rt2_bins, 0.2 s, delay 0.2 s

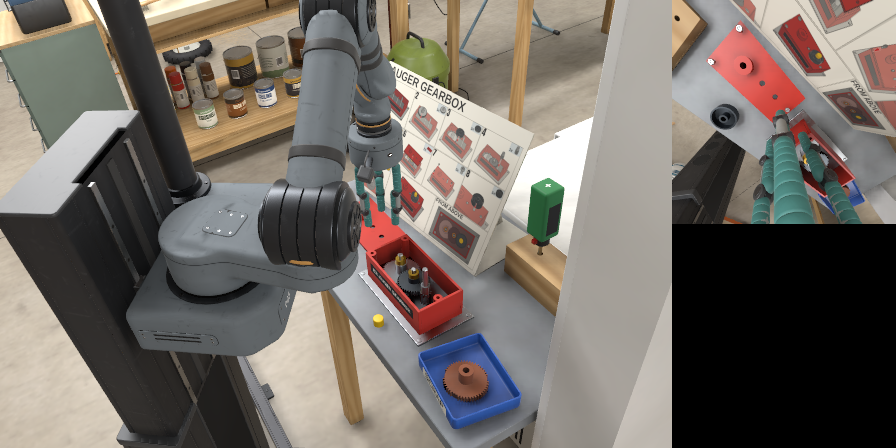R 236 356 960, 0 -2 -100, 79 61 -1, 46. Base. Camera 392 -555 1722, -21 74 -64, 98 17 -11

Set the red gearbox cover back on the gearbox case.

0 111 157 119 128 128 128 163 128 128 128
